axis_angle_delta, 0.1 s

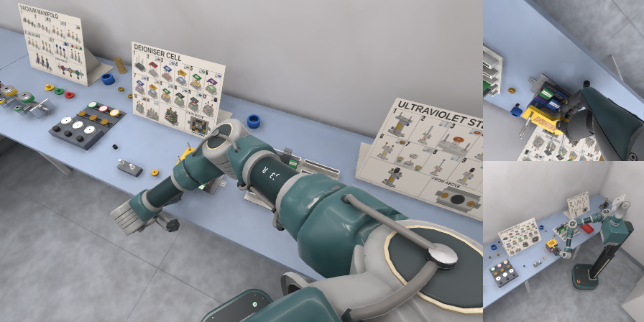R 541 -38 89, 63 -78 3, 8 3 -100, 1, tips 14 36 124, 24 52 126, 2 53 125, -10 43 56, -22 42 51. Base. Head -27 55. Camera 118 -35 719, 51 -26 -82, -45 -89 0

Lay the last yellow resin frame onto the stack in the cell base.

position: 0.1 0.1 0.1; rotation: 0.28 -0.96 -0.07 0.4; gripper: 0.0; thumb: 0.9 4.1 -2.2; index: -0.7 -2.5 -1.3; middle: 0.3 -1.2 -0.7; ring: 0.0 -0.1 0.0; little: 0.1 -0.1 0.0
base: 0.0 0.0 0.0
